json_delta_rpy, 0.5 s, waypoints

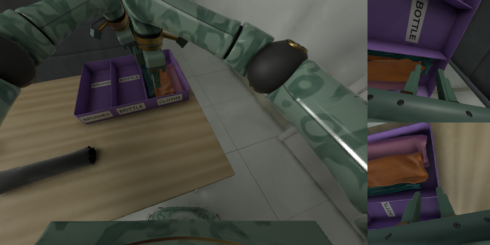R 572 95 120, 7 8 -99, -93 -35 -9, 30. L 769 209 116, 37 -2 -93, 86 37 34, 30. Base. Head 0 57. Camera 220 -1 401, 54 0 -84, 0 -100 0

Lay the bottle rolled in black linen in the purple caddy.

{"right": {"position": {"x": -0.4, "y": 0.4, "z": -0.3}, "rotation": {"roll": -0.1, "pitch": -0.1, "yaw": -0.5}}, "left": {"position": {"x": -0.4, "y": 0.3, "z": 0.1}, "rotation": {"roll": -0.1, "pitch": 0.0, "yaw": -0.1}}, "base": {"forward": -30.7, "left": 103.0, "turn_left": 9.4}, "head": {"pan": -0.2, "tilt": 0.0}}
